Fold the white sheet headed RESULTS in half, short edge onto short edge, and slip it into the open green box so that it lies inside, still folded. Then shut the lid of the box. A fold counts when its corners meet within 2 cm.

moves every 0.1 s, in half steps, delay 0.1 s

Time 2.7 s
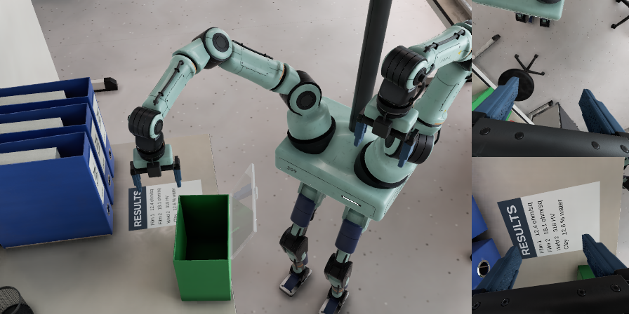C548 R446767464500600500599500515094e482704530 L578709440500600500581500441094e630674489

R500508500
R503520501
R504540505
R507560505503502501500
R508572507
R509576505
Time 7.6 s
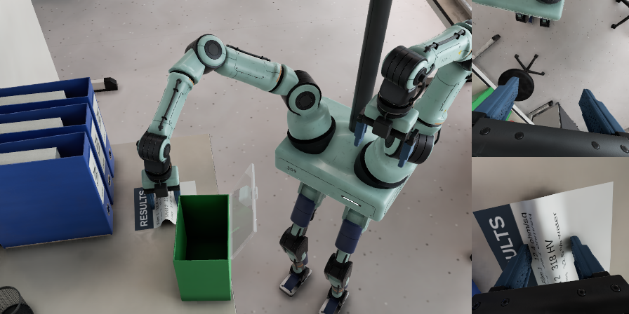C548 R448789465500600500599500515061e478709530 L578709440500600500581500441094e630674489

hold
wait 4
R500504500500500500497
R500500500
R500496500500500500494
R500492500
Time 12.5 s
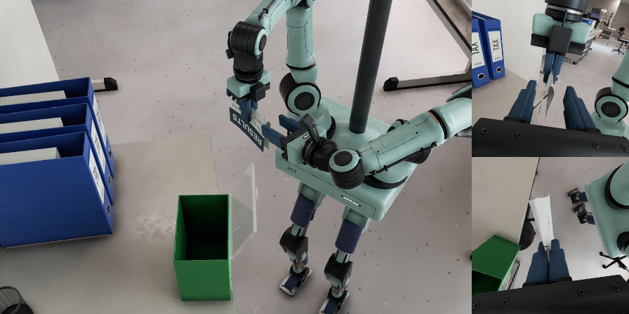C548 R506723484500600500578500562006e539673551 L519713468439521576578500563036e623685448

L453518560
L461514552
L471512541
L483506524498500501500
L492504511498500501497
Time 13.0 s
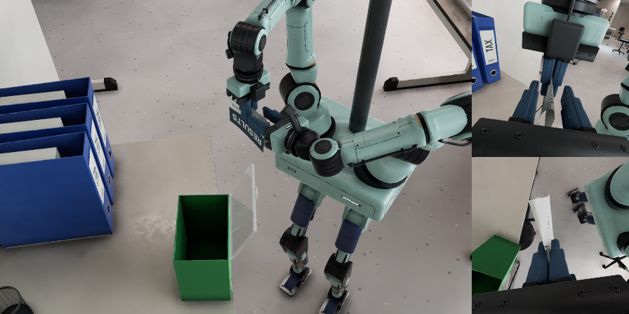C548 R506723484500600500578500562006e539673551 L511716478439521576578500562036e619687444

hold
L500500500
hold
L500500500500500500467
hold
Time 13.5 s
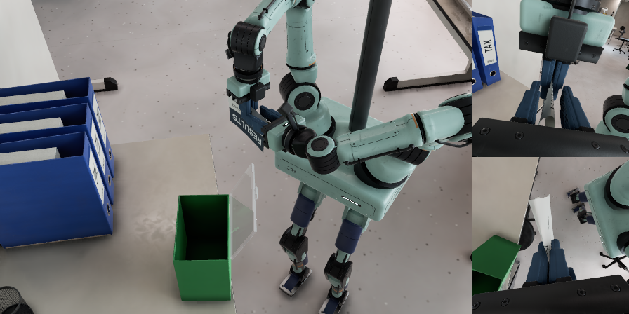C548 R506723484500600500578500562006e539673551 L510716479439521576578501562018e618687444

L500500500
hold
R500500500500500500520
hold
hold
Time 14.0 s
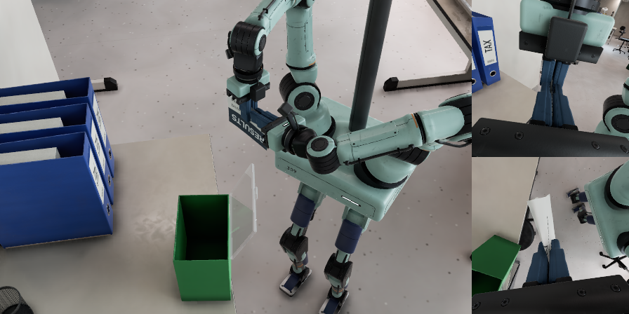C548 R506723484500600500578500562025e539673551 L510716479439521576578501562006e618687444

hold
hold
R495498507
R486496518
R474494533
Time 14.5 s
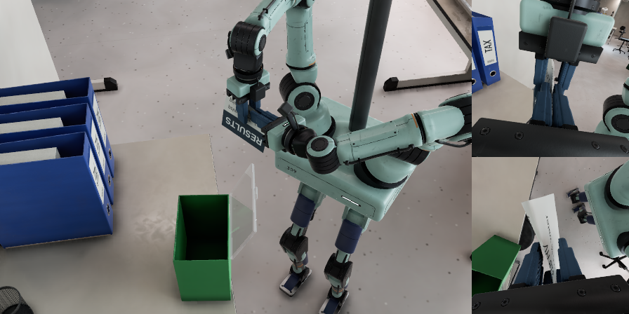C548 R506723484500600500578500562026e539673551 L510716479439521576578501562006e618687444

R464492544
R464492544503500501500
R471494536
R482496522
hold
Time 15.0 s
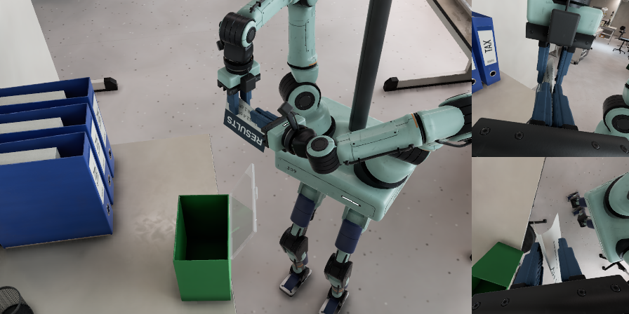C548 R500722491500600500578500562026e541673553 L510716479439521576578501562006e618687444

hold
hold
hold
R500500500500500500474
hold
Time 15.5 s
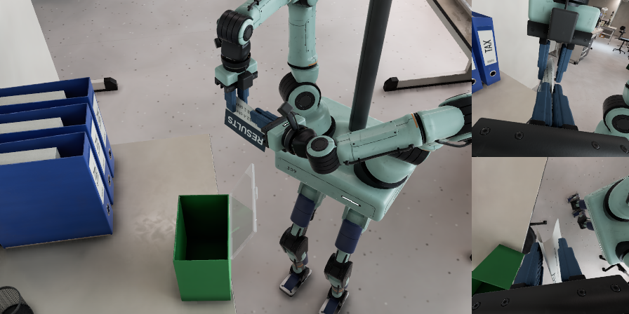C548 R499722492500600501578500562026e542673553 L510716479439521576578501562006e618687444

hold
hold
R500500500500500500540
R500500500500500500540
R500500500500500500530
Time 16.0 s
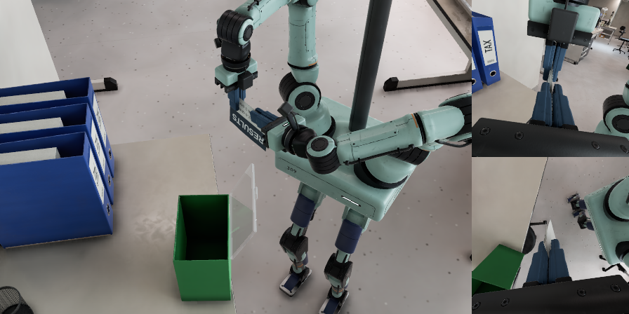C548 R499722492500600501578500562033e542673553 L510716479439521576578501562006e618687444

hold
R500500500497500499515 L500500500502500499500
R500502500493500495500 L501502497506500504500
R500504500486500489500 L503504496512500507500
R500508500479500484500 L504506494518500514500
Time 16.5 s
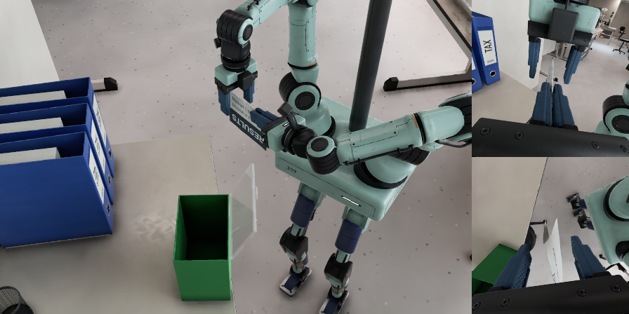C548 R499722492501600499578500562062e542673554 L510716479439519577578500563006e618687443

R500508500474500479500 L505506493522500518500
R498508501469498477500 L505506493526500521500
R498506501466500474500 L507508492528500522500
R498506501464500471500 L506510490529500524500
R500504500463500469500 L507512492532500525500
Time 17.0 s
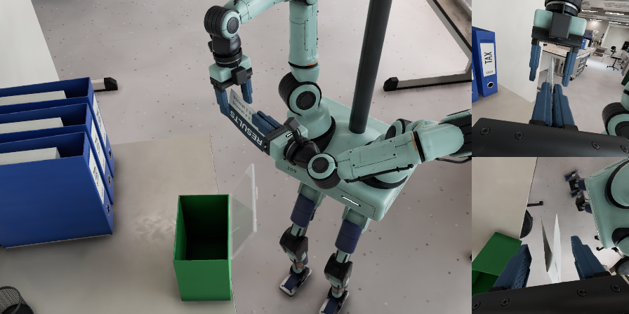C548 R499723493516597480578500563062e543674557 L511717477437499578578500563006e619695434

R501504497460500468500 L505512493533500526500
R501502497460500468500e493502508 L505514493533500526500
R503502496460500468500 L504514494533500526500
R503502496461500470500 L504514494533500526500
R504502494461500470500 L504514494533500526500e474604441
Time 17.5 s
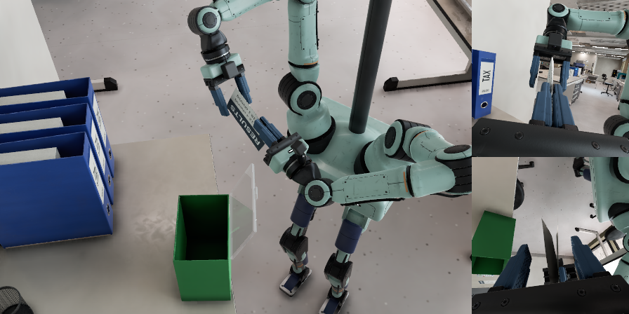C548 R499724492534584457578500563062e541674559 L512720476440473575578500563006e616707424

R502502495462500472500 L504514494532500525500
R503502496465500473500 L503514496528500522500
R503504496468500475500 L501514497527500520500
R501504497474500477500 L502512499522500518500
R502502499477500480500 L502510499520500515500
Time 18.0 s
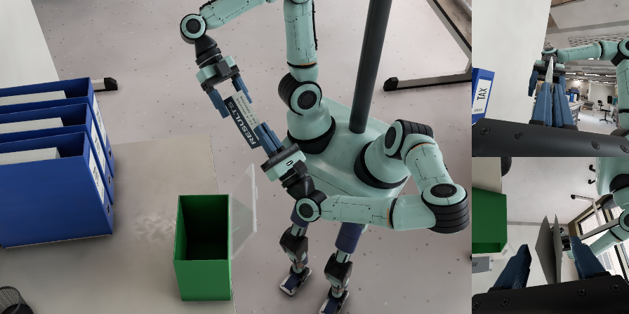C548 R500725491550560437578501563062e536675560 L513723475447446566578500563006e610730413

R500500500485500487500 L502506499514500511500
hold
R500500500
hold
hold
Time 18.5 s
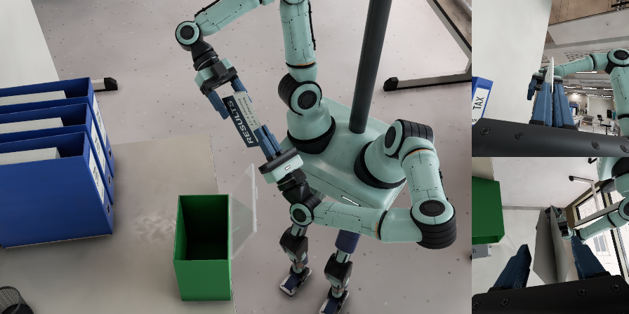C548 R500725491554551433578500563062e534675560 L513724475451438561578500563006e607735411

hold
hold
R500502500
hold
hold
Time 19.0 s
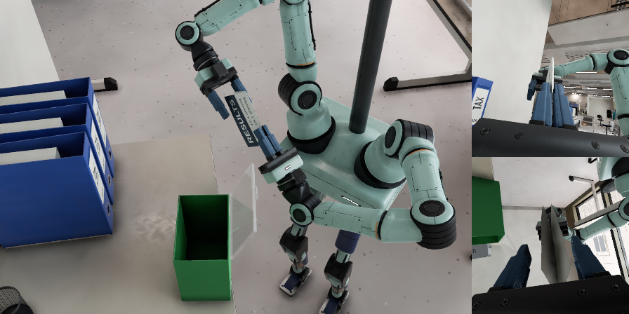C548 R500725491554551433578500563062e534675560 L513724475451438561578500563006e607735411

hold
hold
hold
hold
hold
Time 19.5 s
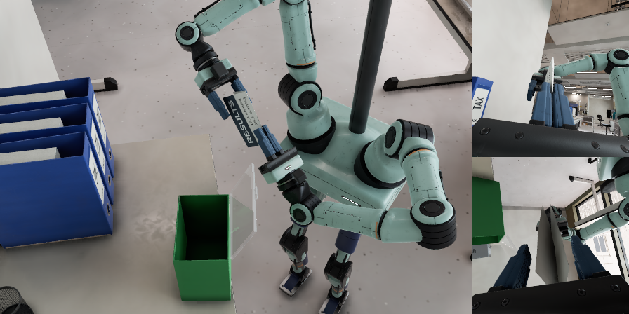C548 R500725491554551433578500563062e534675560 L513724475451438561578500563006e607735411

hold
hold
hold
hold
hold
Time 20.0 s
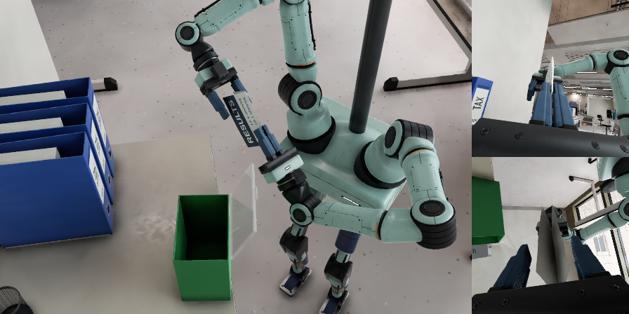C548 R500725491554551433578500563062e534675560 L513724475451438561578500563006e607735411

hold
hold
hold
hold
hold
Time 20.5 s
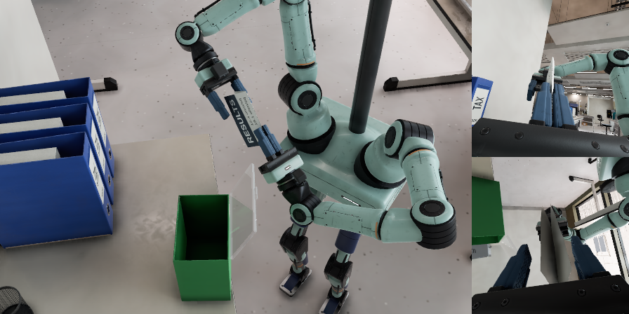C548 R500725491554551433578500563062e534675560 L513724475451438561578500563006e607735411

hold
hold
hold
hold
hold
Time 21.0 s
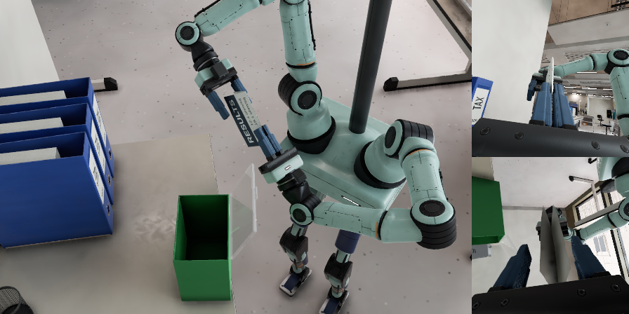C548 R500725491554551433578500563062e534675560 L513724475451438561578500563006e607735411

hold
hold
hold
hold
R500500500499500498460
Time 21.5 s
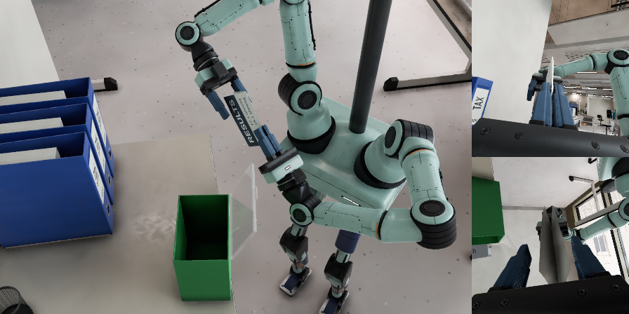C548 R500725491554551433578500563062e534675560 L513724475451438561578500563006e607735411

R500500500499500498460
R500500500500500500460
R500500500500500500478
hold
hold
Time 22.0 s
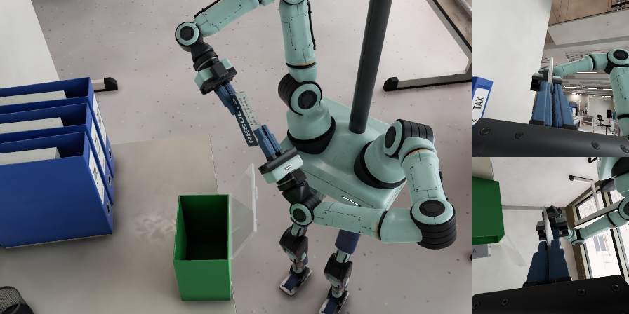C548 R500725491554550433578500563006e534675560 L513724475451438561578500563006e607735411

L500500500500500500540
L500500500500500500540
L500500500500500500531
hold
R496496506 L503504496500500500505
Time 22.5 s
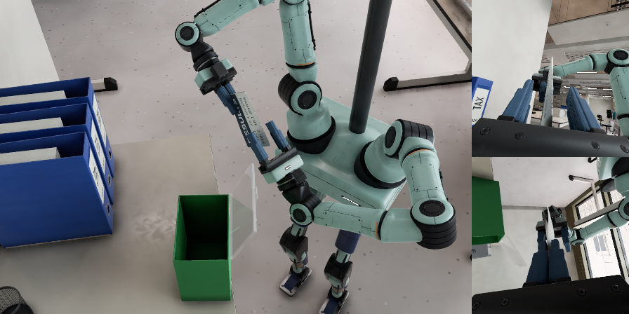C548 R500725491554550433578500563006e534675560 L513724475451438561578500563052e607735411

R489490514 L510512489
R481482525500502496500 L519526475
R474472530503506488500 L532540460
R476470525507510472500 L538546451496500497503
R484472512512518456500 L543540446489500492500
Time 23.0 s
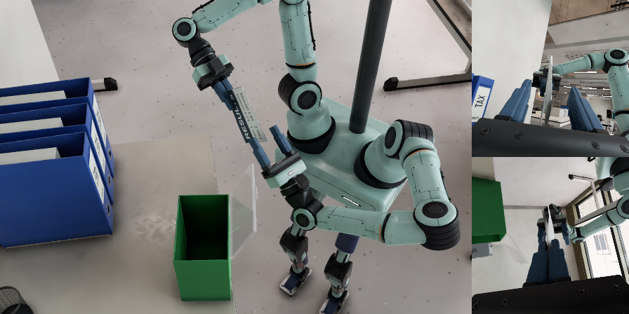C548 R497722495555549432579497561006e533675559 L516728471451438561578500563060e612737411

R492478497514524442500 L540524450480502485506
R497480488517528434500 L538508455471502476500
R499482485517530430500 L536496459465502473507
R498482483518530427500 L536490460460500468500
R498482483518530427500 L536488459458500467506
